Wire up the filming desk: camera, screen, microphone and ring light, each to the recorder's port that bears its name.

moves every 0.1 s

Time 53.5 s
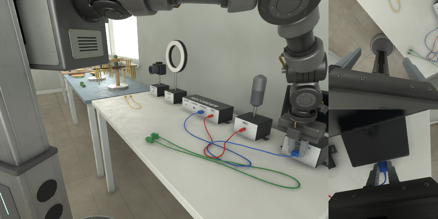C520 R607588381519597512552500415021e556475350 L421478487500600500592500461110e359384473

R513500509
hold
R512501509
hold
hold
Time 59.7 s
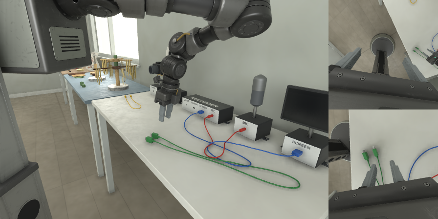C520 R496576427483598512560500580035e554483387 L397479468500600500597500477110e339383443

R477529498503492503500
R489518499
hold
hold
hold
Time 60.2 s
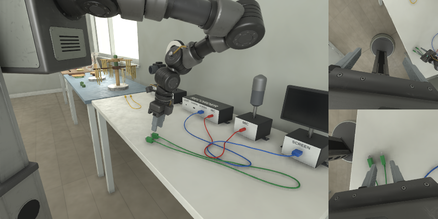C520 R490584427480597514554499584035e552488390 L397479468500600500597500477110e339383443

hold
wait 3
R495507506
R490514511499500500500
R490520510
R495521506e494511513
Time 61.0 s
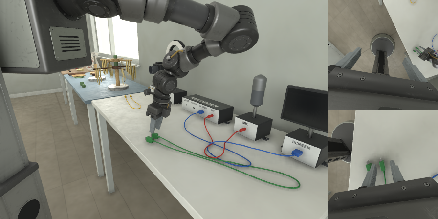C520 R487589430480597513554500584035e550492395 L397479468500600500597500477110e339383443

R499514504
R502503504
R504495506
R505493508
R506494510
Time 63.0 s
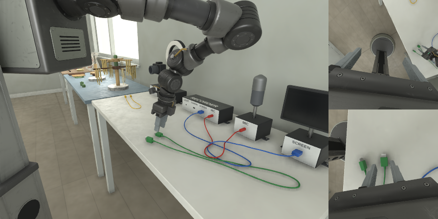C520 R493587431480597513554500584035e552489392 L397479468500600500597500477110e338383443

R500515501501513501500
R498521502500512501500
R498520503500506500500
R497513503
hold
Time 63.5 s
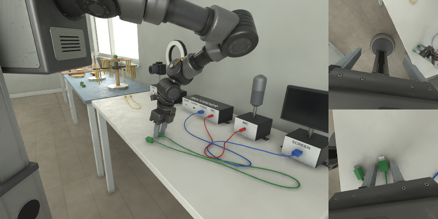C520 R492595432481597515565500576035e550494393 L397479468500600500597500477110e338383443

hold
R500499499500500500465
hold
R500500500
hold
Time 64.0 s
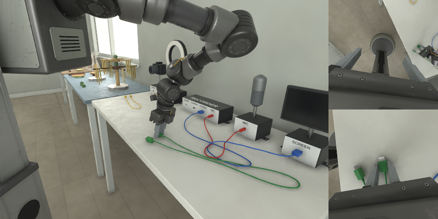C520 R492595432481597516565500576021e550494393 L397478468500600500597500477110e338383443

hold
hold
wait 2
R500488501
R502475503500502500500
R507466512500511500500e506478500
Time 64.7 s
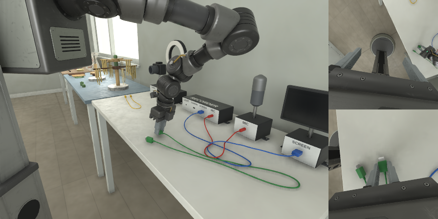C520 R492591433481597516566500575021e551492393 L397479468500600500597500477110e339383443

R512465523500521500500
R517474534500531500500
R521485541500538500500
R524492545500542500500
R525495545500542500500
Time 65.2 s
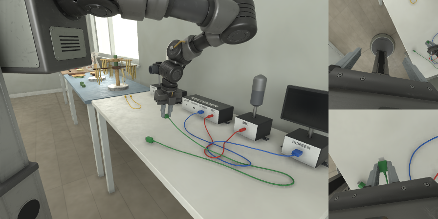C520 R501579450492597523595500530021e551485399 L397479468500600500597500477110e339383443

R525497544500542500500e490498530
R524499543500542500500e487498534
R524501543500542499500
R524503543500542499500
R524505543501542500500
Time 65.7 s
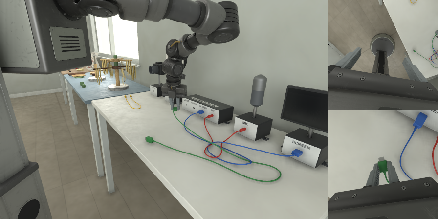C520 R514579472510597522591500458021e544486416 L397479468500600500597500477110e339383443

R524508542501541500500
R527512539500536500500
R529515536500529499500e476508531
R527517527500518499500
R522515519501508499500
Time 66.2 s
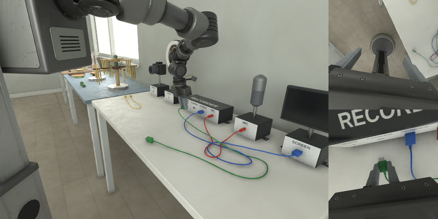C520 R528585491521597513554500416021e533490431 L397479468500600500597500477110e339383443

R514509509
hold
hold
R499500499500500500500
hold
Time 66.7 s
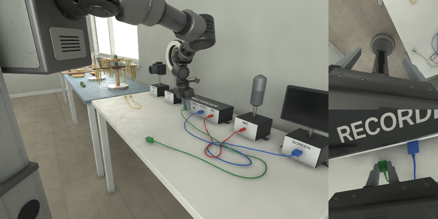C520 R531588493521597514553500415021e532491432 L397478468500600500597500477110e339383443

R502501500
R506501499500501500500
R509501499
R508500501
R507500503
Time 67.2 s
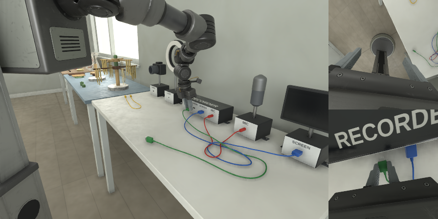C520 R534588493521597513552500414021e532492432 L397479468500600500597500477110e338383443

R506500504
R506500504
R507500504
R507499505
R508500505
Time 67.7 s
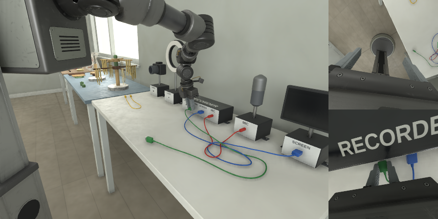C520 R537588495521597513552500415021e531492433 L397478468500600500597500477110e338383443

R509500506
R511501507
R510501507
R509501505
hold
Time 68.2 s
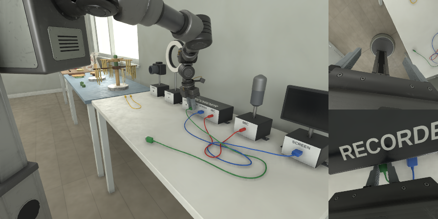C520 R538588495520597512552500415021e530492434 L397478467500600500597500477110e339383443

R509501505
hold
R508501504
R504501502
R499501499
R498501499
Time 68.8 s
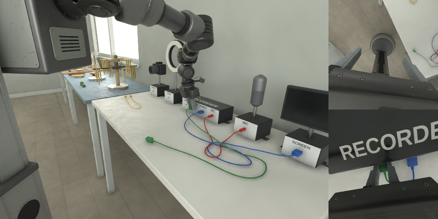C520 R538588495521597513552500415021e531492433 L397479468500600500597500477110e339383443

hold
R498500499
hold
hold
hold
R498500499499500501514
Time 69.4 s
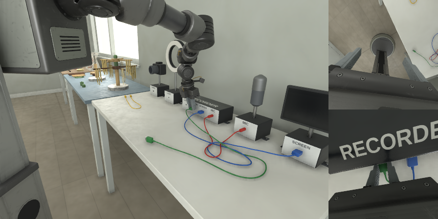C520 R538588495522597513552500414021e531492433 L397479468500600500597500477110e338383443

R499500500
hold
R498496499
R494486495
R489475490500497500500
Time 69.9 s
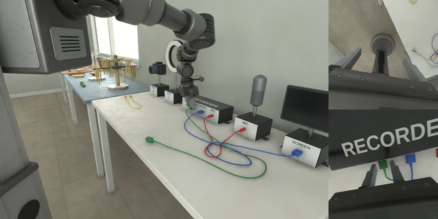C520 R536585494521597513552500415035e532491433 L397479468500600500597500477110e338383443

R482469478500488501500e522478479
R478469466499478501500
R478478456498469501500
R480487452498463502497
R481492451498460502500
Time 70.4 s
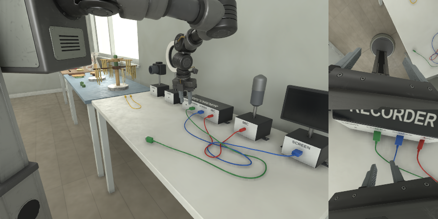C520 R526573475512597519585500448035e544482416 L397479468500600500597500477110e339383443

R481493451497460502500
R481493451497460501500
R481493450497460501500e514490462
R481493449497460500500
R481493449497460500500
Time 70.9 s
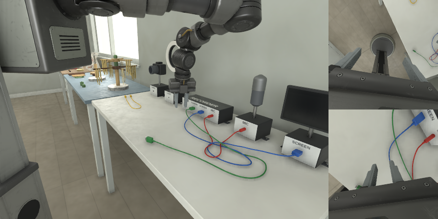C520 R516569450498598518599500515032e553478396 L397479468500600500597500477110e339383443

R482493451497460500500
R483493453497462500500
R486494459498468499500
R489496469498476499500
R494498483499486499500
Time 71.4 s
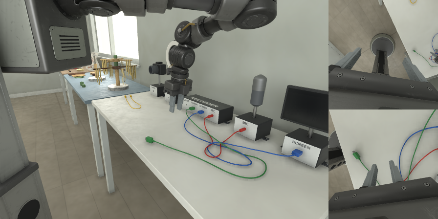C520 R509566430491599511576500565032e555476383 L397478468500600500597500477110e339383443

hold
R500500499
hold
hold
B500500503
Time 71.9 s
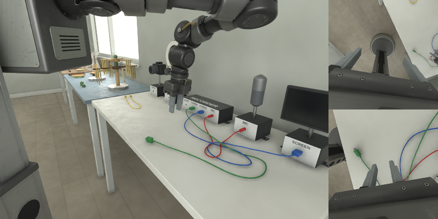C520 R509566430491599511574500567032e555476382 L397479468500600500597500477110e339383443

B500500511
B500500524
R499500501 B500500537
R498499502 L498500501 B500500548
B500500558
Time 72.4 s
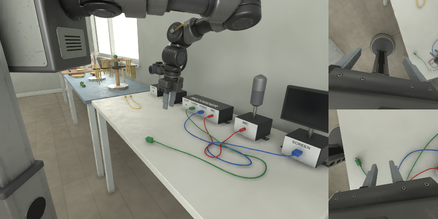C520 R501566444489599509566500575032e553476398 L386478467500600500599500490110e332383437

L498500500 B500500566
R499500500 B501500573
B501500576
L499500500 B501500578
B501500577
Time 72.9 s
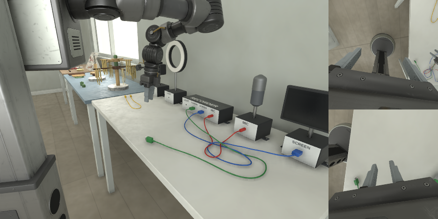C520 R477566470487599506543500590032e540476440 L359479461500600500599500517110e316383418

B501500575
B501500570
B501500564
B501500556
B501500546
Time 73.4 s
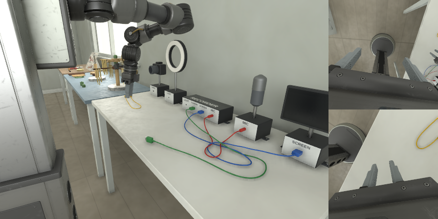C520 R449566488486599503519500598032e515476478 L337479450500600500591500541110e306383394

R501500500 L501500500 B501500533
B501500522
hold
R502500499 L502500500 B505499501
B513499499
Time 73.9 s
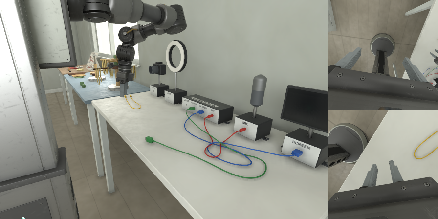C520 R446566490486599503516499599032e511476483 L335478449500600500590500544110e304383395

R501501501499500500500 B522500502
R498501503 B530500508
B538500509
B545501508
L499500501 B552501509
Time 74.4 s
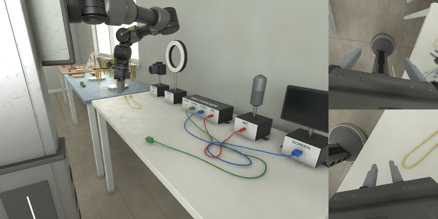C520 R437566508486599502516500599032e504476497 L326479467500600500590500544110e297383409

B557501508
R500501501 B562501506
B566502506
B569502505
B571502503
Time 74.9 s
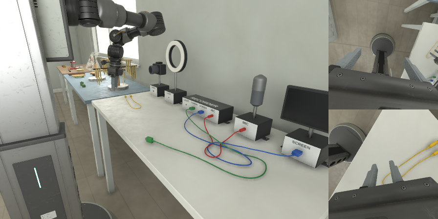C520 R420566540486599502515501599032e488476529 L310479497500600500589500545110e282383438

B572502501
B570502501
B569501499
B565501498
B562501498
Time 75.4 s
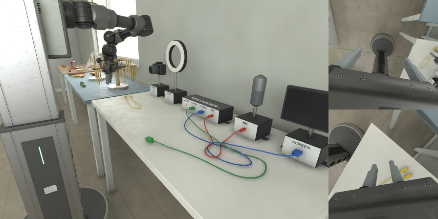C520 R403566573486599501514501599032e470476563 L293479530500600500589500546110e265383470

B556501499
B550501498
B544501498
B535501498
B528501498
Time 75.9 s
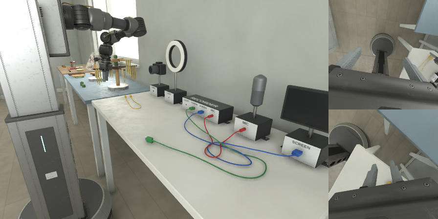C520 R391566594486599501514501599032e458476586 L282479552500600500589500546110e254383493

B519501498
B510501498
B503501497
B500501493
B499501484
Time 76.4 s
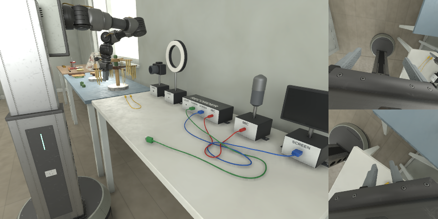C520 R394566595486599502517500599032e459476587 L283478556500600500590500543110e252383500

B500501474
B500501465
R501500501 B500501456
R502500500 B500501448
L502499499 B500501439
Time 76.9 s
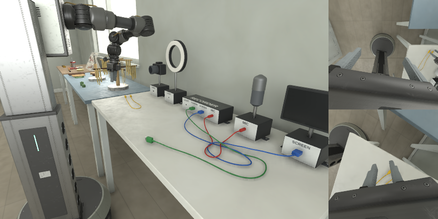C520 R411566586487599504531501595032e472476571 L295479564500600500596500529110e255383511

R501500498 B500501433
B500501429
B501501423
B501501420
L500500500 B501501419
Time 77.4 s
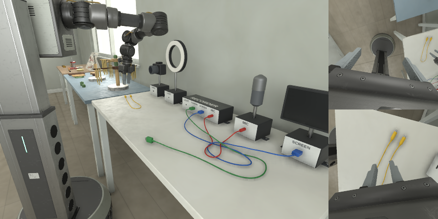C520 R438566562488599507556501583032e493476531 L321479573500600500600500501110e268383533

B500501418
B500501417
B501501418
B501501422
B501501425
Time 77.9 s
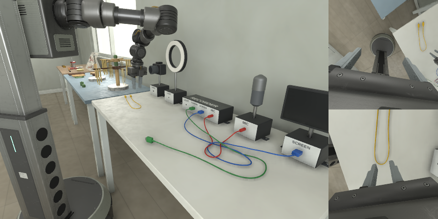C520 R459566529491599511578501562032e502476483 L350479574500600500596500472110e288383552

B501501429
B501501435
B501501442
B501501449
B501501457
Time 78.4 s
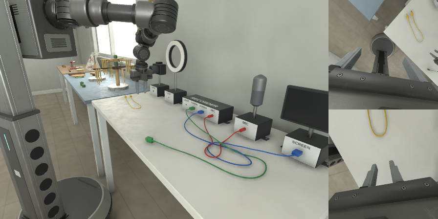C520 R467566501493599512590501543032e499476445 L371478569500600500587500451110e307383562

L498500501 B501501466
B501501475
R499500502 B501501484
L499500501
hold
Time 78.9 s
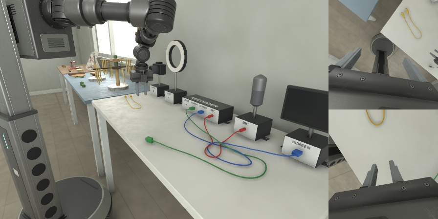C520 R469566493494599513593501537032e496476433 L377478567500600500584500445110e313383564

R500499501
hold
hold
hold
R503502488501497501500 B500500500
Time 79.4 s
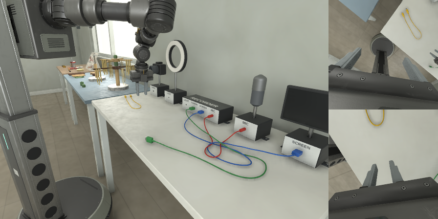C520 R469566493494599513593501537032e496476433 L377479567500600500584500445110e313383565

R507505475503494501500
R511507460505491502500
R513508451506489503500
R515510445506488503500
R515510445506487503503
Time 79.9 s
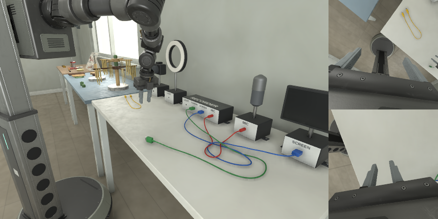C520 R475571470487597520585501553032e485472407 L377478567500600500584500445110e313383565

R515510445506487504500
R515510445506487504500e474488466
R515510444506487505500e479491475
R515510444506487505500e485493483
R515511443505487505500
